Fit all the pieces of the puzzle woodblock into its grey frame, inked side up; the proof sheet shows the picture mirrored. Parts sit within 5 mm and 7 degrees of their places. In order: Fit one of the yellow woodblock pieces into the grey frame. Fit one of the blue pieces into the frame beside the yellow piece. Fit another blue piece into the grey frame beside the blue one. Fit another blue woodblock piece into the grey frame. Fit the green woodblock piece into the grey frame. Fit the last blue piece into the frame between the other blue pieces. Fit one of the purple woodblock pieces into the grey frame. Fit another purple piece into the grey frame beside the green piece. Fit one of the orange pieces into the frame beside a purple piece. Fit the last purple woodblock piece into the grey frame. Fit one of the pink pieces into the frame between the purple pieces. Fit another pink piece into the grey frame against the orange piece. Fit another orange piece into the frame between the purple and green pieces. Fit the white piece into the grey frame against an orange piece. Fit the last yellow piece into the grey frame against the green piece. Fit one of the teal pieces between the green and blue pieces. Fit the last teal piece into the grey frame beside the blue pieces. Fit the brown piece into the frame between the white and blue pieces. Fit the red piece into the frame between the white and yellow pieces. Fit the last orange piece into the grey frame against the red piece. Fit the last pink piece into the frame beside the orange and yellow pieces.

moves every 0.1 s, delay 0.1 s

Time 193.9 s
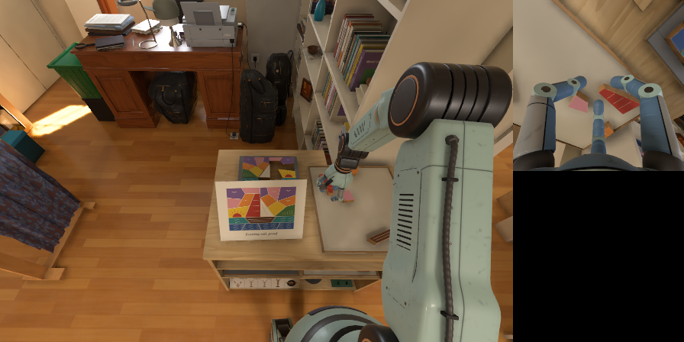C553 R575681361500600499483501599042t500471647i525515647m475515647e563547315

R546499458500493500500
R545499457500493500500
R544500458500493499500
R540500461500494499500
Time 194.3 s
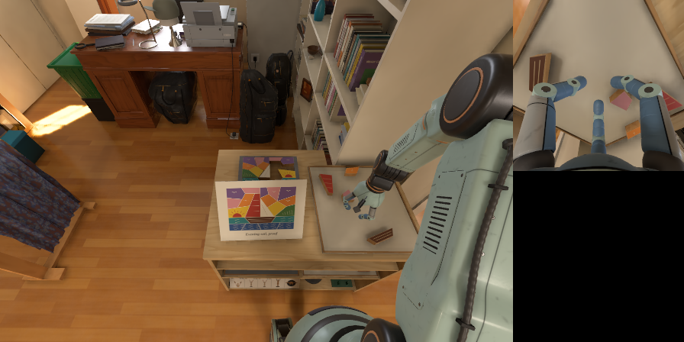C553 R595681342499600500473500596042t500471647i525515647m475515647e576542307

R537500465500494500500
R531502470500495500500
R525504476500496499500
R516509485
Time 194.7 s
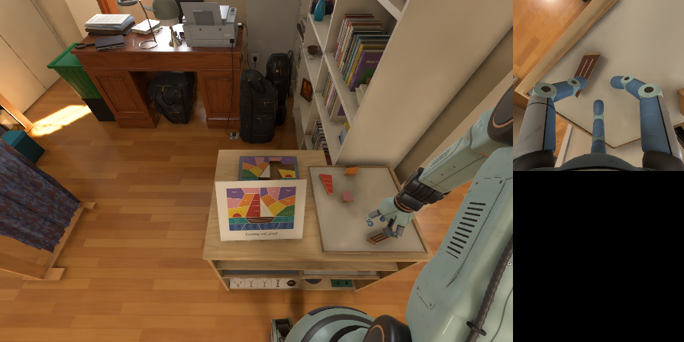C553 R610681327500600501465499594042t500471647i525515647m475515647e587539300

R508512493500499500500
R503508497
R501503499
hold
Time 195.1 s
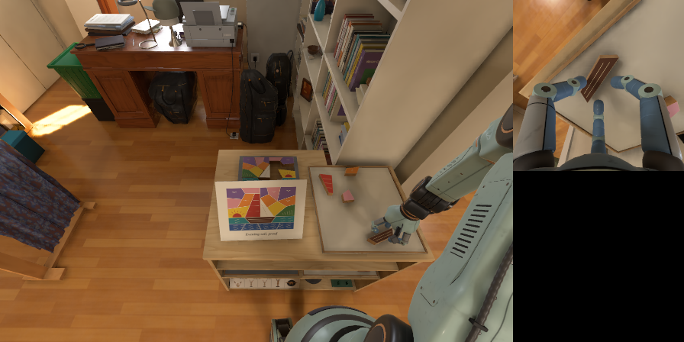C553 R613685324500600501463499593042t500471647i525515647m475515647e592542300

hold
R499504500
R499508499
R500511499
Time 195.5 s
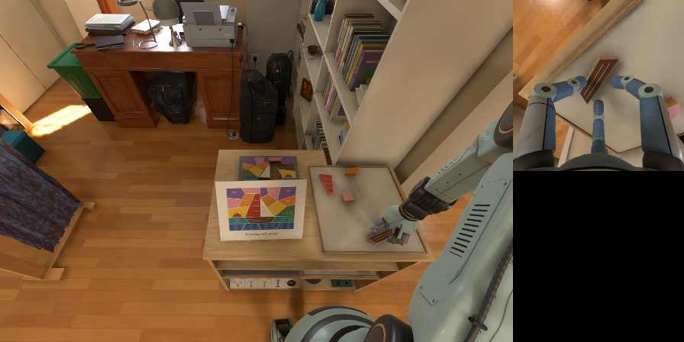C553 R613686324500600501463499593042t500471647i525515647m475515647e592542300

R500511500
R500510500
R500507500
hold
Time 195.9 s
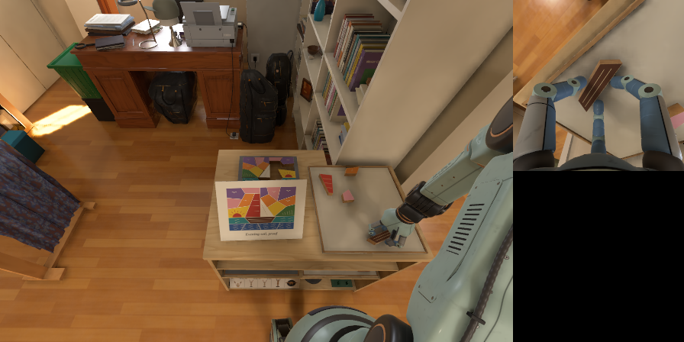C553 R613690324500600501463499593042t500471647i525515647m475515647e593546302

R500501500
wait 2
Rt500505500i496497500m504497500
hold
Rt500505500i496497500m504497500
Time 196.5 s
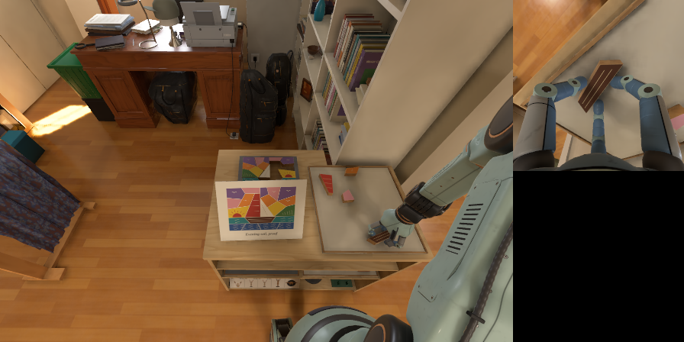C553 R613691324500600501463499593039t500473647i523514647m476514647e594547303

Rt500500499i495497500m501500500
Ri495497500
Ri495496500
Rt500504499i498498498m504497498
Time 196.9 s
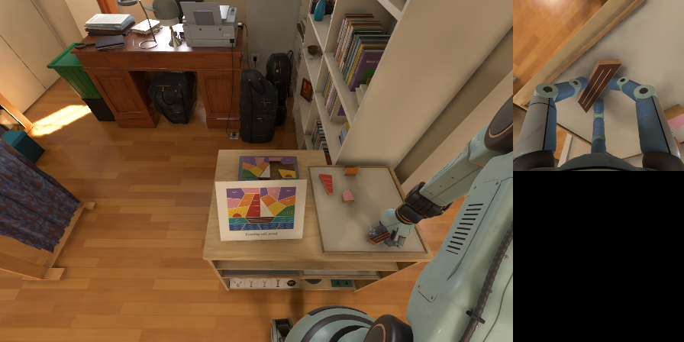C553 R613691324500600501463499593035t500473646i519512647m478514647e594547303

Rt500508498i495496497m508495497
R500498500t500509497i495496496m509494496
R500490500i495495497m506495498
R499481502i496494497m503495498
